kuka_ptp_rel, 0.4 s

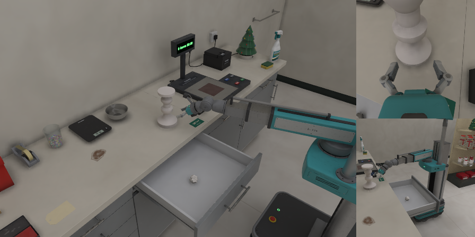R joints -20 97 97 0 -32 0, 839 286 228, 79 29 -54, 34 -94 0, 70. Torso joints 594. Camera -4 1283 1130, 53 -62 -58, -76 -65 0

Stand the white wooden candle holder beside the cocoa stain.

PTP_REL {A1 -0.41, A2 6.4, A3 6.4, A4 -0.34, A5 12.43, A6 0.37}
